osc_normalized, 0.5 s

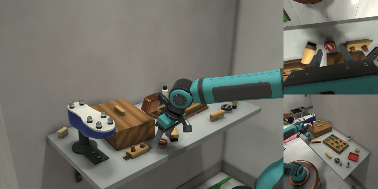R 317 211 44, 36 16 -92, -41 91 0, 57. Camera -588 658 640, 86 -34 -38, -38 -92 -2

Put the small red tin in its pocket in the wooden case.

[-0.002, -0.004, -0.067, 0.000, 0.000, 0.000, -0.03]
